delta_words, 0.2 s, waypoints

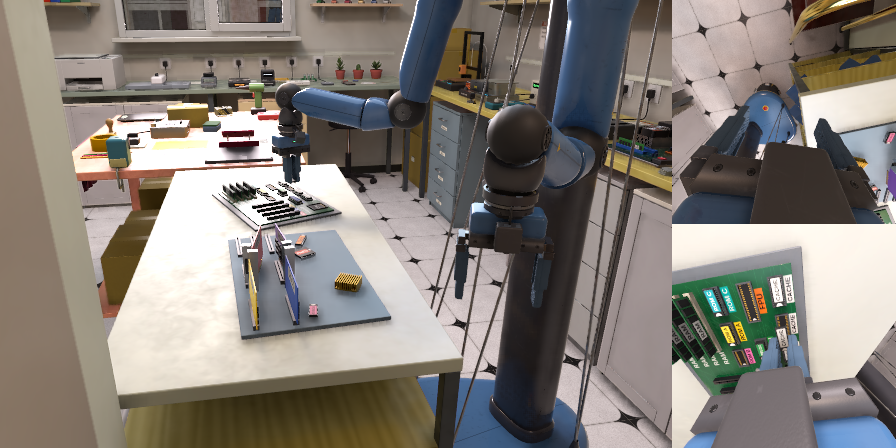R -124 423 1435, 0 100 0, 85 0 53, 14. L 228 363 660, -1 100 -1, -98 -1 22, 94. Base. Camera 477, 0 37 93, 100 0 0

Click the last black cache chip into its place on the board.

R left 2 down 6 away 6 cw 2 close 14 L right 0 B500500500
